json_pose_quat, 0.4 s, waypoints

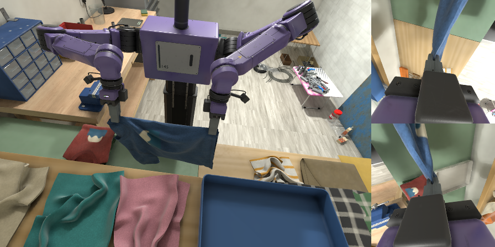R 471 -181 1149, 31 0 -95, 95 0 31, 4. L 473 174 1148, 31 0 -95, -95 0 -31, 4. Base. Camera 913 91 1686, -65 -2 -76, -11 99 6
{"right": {"position": [0.471, -0.181, 1.149], "rotation": [0.111, 0.699, 0.697, 0.111], "gripper": 0.004}, "left": {"position": [0.473, 0.174, 1.148], "rotation": [0.110, -0.700, 0.697, -0.112], "gripper": 0.004}, "base": [0.000, 0.000, 0.000]}

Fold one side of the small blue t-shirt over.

{"right": {"position": [0.472, -0.188, 1.149], "rotation": [0.112, 0.700, 0.697, 0.111], "gripper": 0.000}, "left": {"position": [0.473, 0.181, 1.148], "rotation": [0.110, -0.699, 0.697, -0.112], "gripper": 0.000}}
